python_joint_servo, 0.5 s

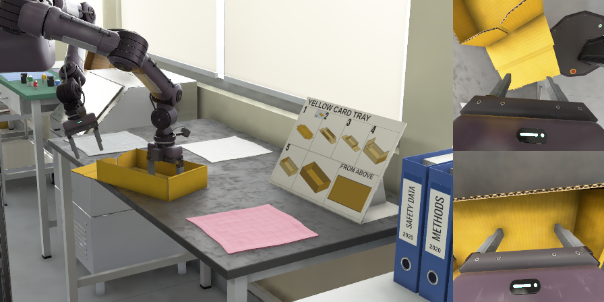R joints 71 8 -116 68 -57 -7 -70, 455 -33 815, 0 0 -100, 68 -74 0, 110. L joints 62 64 -138 132 0 -55 34, 212 190 859, 27 -8 -96, -94 -25 -24, 73. Torso joints 859. Base. Camera 343 -2146 1523, 14 95 -28, 99 -14 0
right.servo_j([1.246, 0.134, -2.032, 1.179, -0.994, -0.114, -1.229])
right.gripper.move(0.110)
left.servo_j([1.088, 1.119, -2.415, 2.295, 0.006, -0.954, 0.586])
left.gripper.move(0.073)
torso.move(0.859)
base.move(0.000, 0.000, 0.000)

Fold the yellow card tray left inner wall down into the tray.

right.servo_j([1.228, 0.122, -2.041, 1.145, -0.976, -0.105, -1.246])
left.servo_j([0.878, 1.234, -2.533, 2.271, 0.675, -0.705, -0.287])
left.gripper.move(0.070)
